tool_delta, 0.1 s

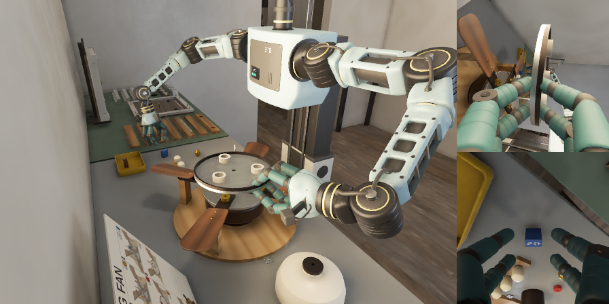R -333 563 1230, 21 97 -12, 48 0 88, 43, tips 19 -30 131, 19 30 131, -19 30 131, -19 -30 131. L 67 334 505, -71 23 67, -17 -97 16, 0, tips 18 10 129, 19 -5 130, -19 -7 129, -19 9 130. Base. Camera 631, 0 46 89, 100 1 0

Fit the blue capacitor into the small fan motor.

R500500504500500500501t499500500i500500500m500499500r500500500 L500500500499500500500t501474485i499536472m500532477r500460465 B500500500
